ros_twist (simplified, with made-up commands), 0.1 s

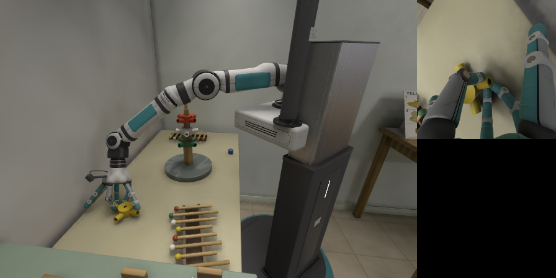R 284 694 20, -38 26 -89, 63 -63 -46, 15, tips 0 -16 146, 104 -34 137, 8 14 145, -7 13 145, -105 -34 136. Base. Camera -414 747 576, 75 -52 -41, -57 -82 0

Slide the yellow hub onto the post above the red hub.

twist: {linear: {x: 0.000, y: 0.000, z: 0.000}, angular: {x: 0.00, y: 0.00, z: 0.00}}
gripper: {position: 0.000}
thumb: {thumb_x: 0.000, thumb_y: 0.000, thumb_z: 0.000}
index: {index_x: 0.000, index_y: 0.000, index_z: 0.000}
middle: {middle_x: 0.000, middle_y: 0.000, middle_z: 0.000}
ring: {ring_x: 0.000, ring_y: 0.000, ring_z: 0.000}
little: {little_x: 0.015, little_y: 0.005, little_z: 0.007}
cmd_vel: {linear: {x: 0.000, y: 0.000}, angular: {z: 0.00}}
